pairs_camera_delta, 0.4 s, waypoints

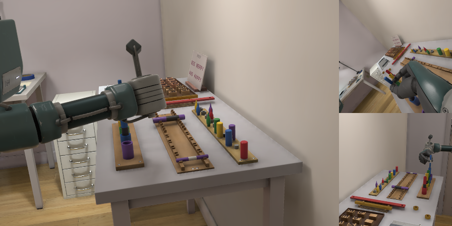R -121 -50 895, -72 11 68, 66 -19 73, 0, tips 15 37 124, 16 56 125, 7 45 62, -10 43 56, -22 42 51. Base. Camera 1177, -7 -95 -30

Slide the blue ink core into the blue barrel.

position x=+2 y=+10 z=+3 rotation rx=+0.1 ry=+0.0 rz=+0.0 thumb thumb_x=+1 thumb_y=+9 thumb_z=-3 index index_x=+2 index_y=-10 index_z=-3 middle middle_x=+0 middle_y=+0 middle_z=+0 ring ring_x=+0 ring_y=+0 ring_z=+0 little little_x=+0 little_y=+0 little_z=+0 | base forward=+0 left=+1 turn_left=+0.0
